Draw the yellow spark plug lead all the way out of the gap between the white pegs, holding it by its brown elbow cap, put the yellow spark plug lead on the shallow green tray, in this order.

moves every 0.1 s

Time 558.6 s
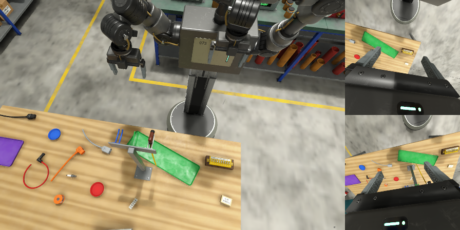C564 R456658371500600500599500486110e440590434 L552646376500600500599500486110e617583389

hold
B499500497
B497500488
B494500474
B490500461
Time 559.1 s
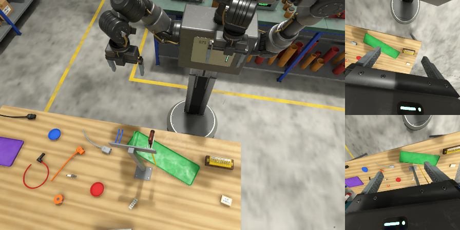C564 R453658376500600500598500481110e440590439 L549646377500600500598500481110e615583388

R498500504 B487501450
L498499504 B485501440
R499499504 B483501432
R500499501 B481501425
L501500500 B479501421
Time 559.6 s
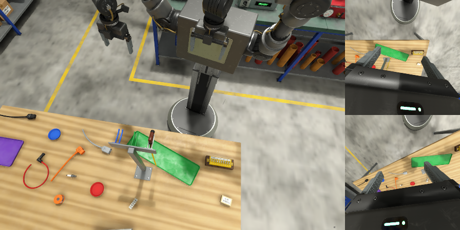C564 R439658412500600500591500459110e441590472 L533646390500600500591500459110e601583385

R501499501 L501500500 B479502418
B479502418
B480502422
B481501429
B483501433
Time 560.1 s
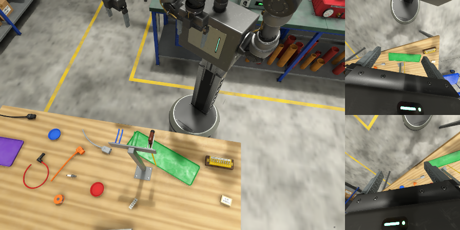C564 R435658457500600500576500435110e453590515 L519646410500600500576500435110e582583386

R502500497 B486501443
B488501452
B491501465
R500500498 L500500498 B494500477
hold
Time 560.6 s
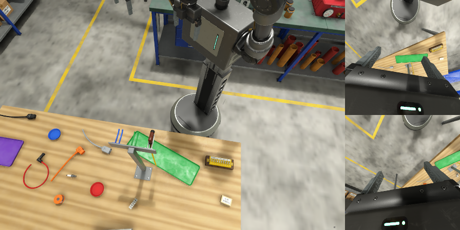C564 R438658478500600500567500426110e465590536 L514646421500600500567500426110e573583389

R500500496 L501500497
hold
R500500497
hold
hold
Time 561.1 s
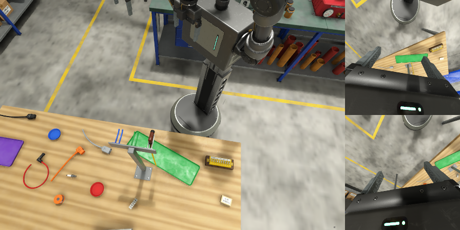C564 R438658476500600500567500426110e465590536 L515646420500600500567500426110e573583389

hold
hold
hold
hold
L497502492499499501460e503499502
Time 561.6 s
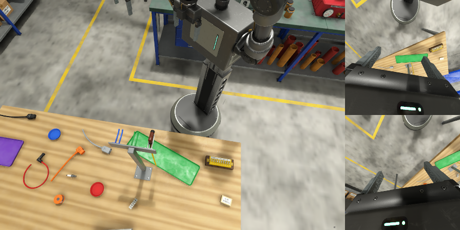C564 R437658477500600500567500426110e465590536 L515646420500600500567500426110e573583389

L493505485497497502460e505498503
L488509474495494503460e503499501
L483512465493492504460
L479516455492490505472
L476518447490489506500e495502496
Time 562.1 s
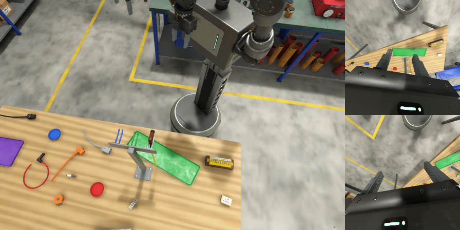C564 R438658477500600500567500426110e465590536 L507651405495599491575498434055e572583388

L476519443489489507500e495503497
L478519443488489507500e492504496
L479519444488489507500
L480518443488489507500
L481518442488489506500
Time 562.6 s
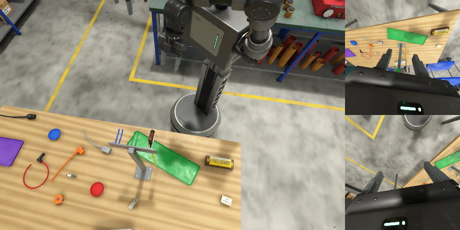C564 R438658477500600500567500426110e465590536 L496660379487595472586496449055e567586385

L481518441488489506500
L482518441487489506500
L483518441487489507500
L485517442486489506500
L486517441486489506500
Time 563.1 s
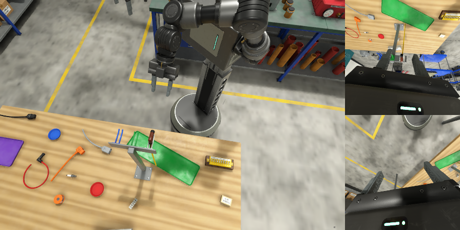C564 R437658477500600500567500426110e465590536 L487669352486586451594497466055e558592380

L486516441486490506500
L487516441486490506500
L489514447487491505500
L491512454488492504500
L494508466491494503500
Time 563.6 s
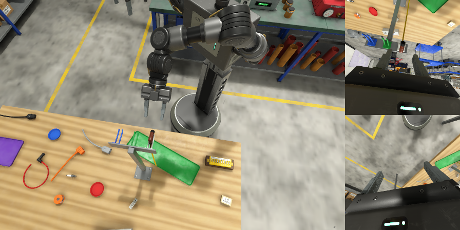C564 R437658477500600500567500426110e465590536 L481675328488574434598499480055e548602375

L496505476493496502500
L498502488
hold
hold
hold
L499507493500500501485
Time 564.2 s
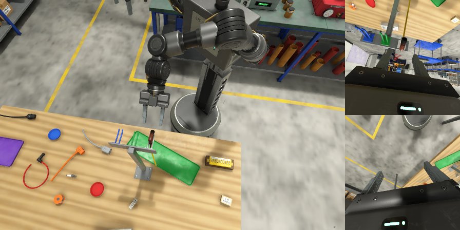C564 R438658477500600500567500426110e465590536 L480676323488571430599500483055e545605374

L497516484
L496525475
L496529472500499500500
L497525476e494523481
L497518483e497520481
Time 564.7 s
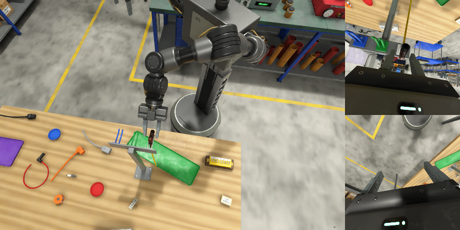C564 R437658476500600500567500426110e465590536 L478687313489571430599500484040e542613368

L499508491e500513486
hold
L501500500
L500500501500500500460
hold
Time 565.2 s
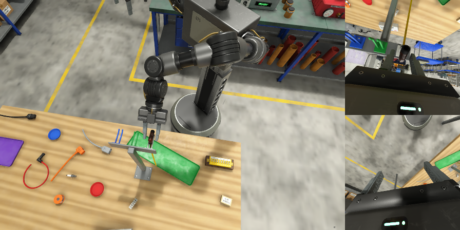C564 R438658477500600500567500426110e465590536 L478689311488571430599500484039e542616364

hold
hold
hold
hold
hold
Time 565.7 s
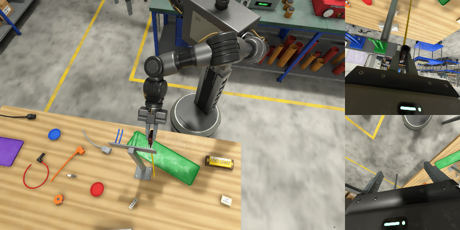C564 R438658477500600500567500426110e465590536 L478689311488571430599500484016e541616364

hold
hold
hold
L501493506500501500500
L502488513500502500500
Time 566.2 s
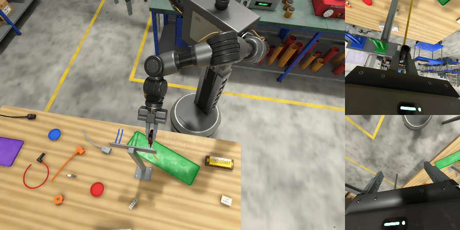C564 R437658477500600500567500426110e465590536 L478688312488571430599500483016e542616364

L503485524500503500500
L504488533500504500500
L502490544500506500500
L498494552501508500500
L488498554501509500500
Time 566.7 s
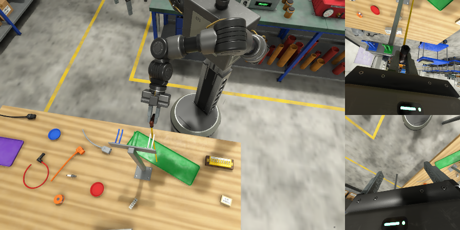C564 R438658477500600500567500426110e465590536 L479683330481571432597501474016e545608369

L478501552501509499500
L466503544501510499500
L456503536501510499500
L449503526501509500500
L446503520501509500500
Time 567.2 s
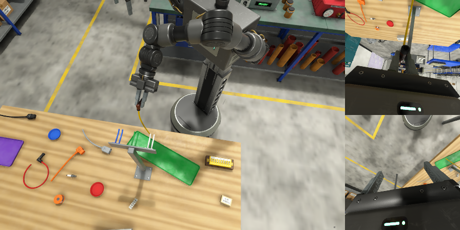C564 R437658477500600500567500426110e465590536 L461684349473572437592500460016e536609380

L449503513500508501500
L453503509500507501500
L460502505500505501500
L466502503500504500500
L474502501500503500500
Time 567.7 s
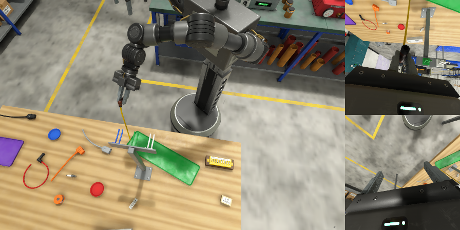C564 R437658477500600500567500426110e465590536 L441686353467573440588500452016e524619389

L482501500e489510512
L490500500e495505508
L497499500500501501500e499499504
Le501498500
hold
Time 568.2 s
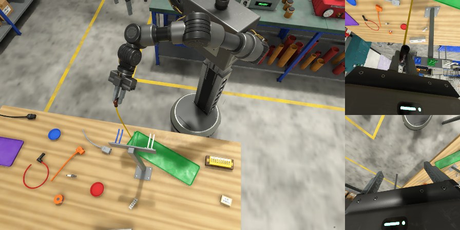C564 R438658477500600500567500426110e465590536 L438686354465572440587501450016e522621392

hold
L500500500
hold
hold
hold
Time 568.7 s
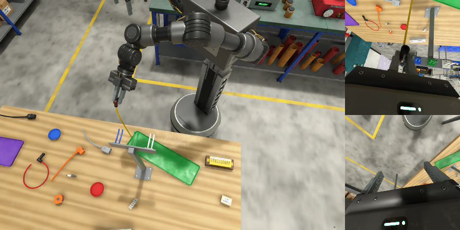C564 R437658477500600500567500426110e465590536 L438686354465573441587501450016e522621392

hold
hold
hold
hold
hold
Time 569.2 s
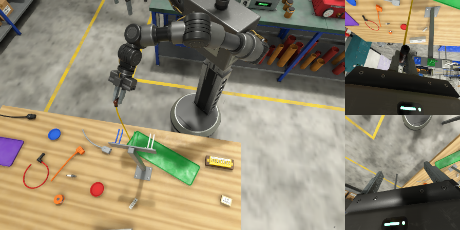C564 R437658477500600500567500426110e465590536 L438686354465573441587501450016e522621392

hold
hold
hold
hold
hold
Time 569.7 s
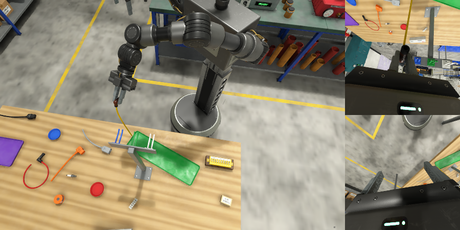C564 R437658477500600500567500426110e465590536 L438686354465573441587501450016e522621392

hold
L502501499
L508506495
L517512490501499501500
L529522482502498502500
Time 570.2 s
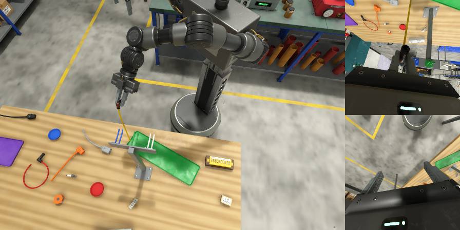C564 R437658477500600500567500426110e465590536 L441689351465572440587501451016e523620389

L538530477504497503500
L543535474505497503500
L543536474506496504500
L543537474506495505500
L541538476507495506500
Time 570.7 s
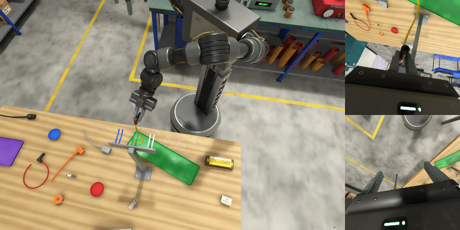C564 R438658477500600500567500426110e465590536 L460705339464575444590511457016e535620368

L540539477507495506500
L540540477508495506500e533522453
L540541476508494506500e536530451
L540540475508494506500
L539541476508494507500e542535456
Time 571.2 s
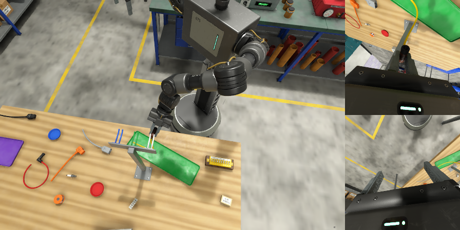C564 R437658477500600500567500426110e465590536 L478724327461578451591525468016e549631346

L538541476508494508500e546539458
L537542478509494508500e548541462
L537542477509493508500
L537543478510493508500
L537544478510493509500
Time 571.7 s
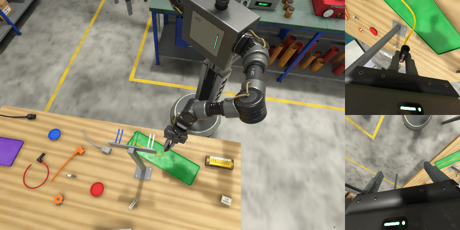C564 R437658477500600500567500426110e465590536 L495744316457580459590540483016e570648329

L535543479510493510500
L535544478510492510500
L534544479511492510500
L534546479512492510500e538531495
L533546480512492511500e530526498
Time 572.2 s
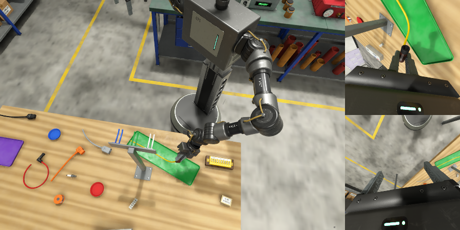C564 R438658477500600500567500426110e465590536 L511765305450580467584554503016e592666323

L532546480512491511500e523529500
L530547481513490512500
L528546482513490512500e527543504
L524540485512492511500
L519531488510493509500
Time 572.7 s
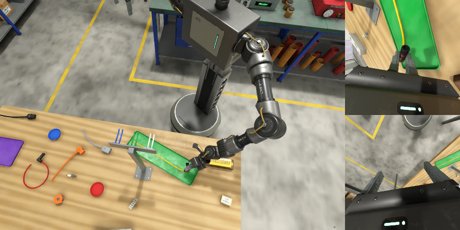C564 R438658477500600500567500426110e465590536 L524786296441577475572564527016e603682323

L512521492507495507500
L508514496504497504500
L504508498502498502500
hold
hold
